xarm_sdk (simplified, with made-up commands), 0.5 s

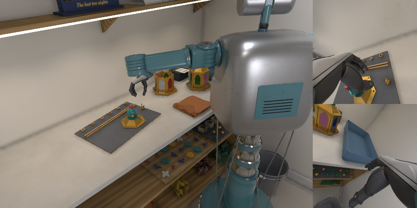R 399 -253 142, 0 0 -100, 100 0 0, 96, tips 15 -12 123, 21 106 124, 4 106 125. L 311 552 133, -1 0 -100, -16 -99 0, 34, tips 15 -22 124, 21 -71 125, 4 -72 125. Base. Camera -878 512 733, 87 -4 -50, -8 -100 -6
right.set_servo_cartesian([399.0, -253.3, 141.9, -180.0, 0.0, 90.0])
right.set_gripper_position(850)
right.move_thumb(15.0, -12.0, 123.1)
right.move_index(21.2, 105.6, 124.3)
right.move_middle(4.0, 106.3, 125.3)
left.set_servo_cartesian([311.3, 551.9, 133.0, -179.9, 0.5, -9.2])
left.set_gripper_position(303)
left.move_thumb(14.9, -22.4, 124.0)
left.move_index(21.3, -71.3, 125.1)
left.move_middle(3.6, -71.9, 124.8)
base.move(0.0, 0.0, 0.0)

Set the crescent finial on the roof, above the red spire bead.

right.set_servo_cartesian([398.9, -253.3, 141.8, -180.0, 0.0, 90.0])
left.set_servo_cartesian([326.0, 545.0, 108.4, -179.9, 0.5, 12.6])
left.set_gripper_position(306)
left.move_thumb(15.1, -22.1, 124.0)
left.move_index(21.3, -71.4, 125.1)
left.move_middle(3.6, -72.0, 124.8)
base.move(-0.1, 0.1, 0.0)
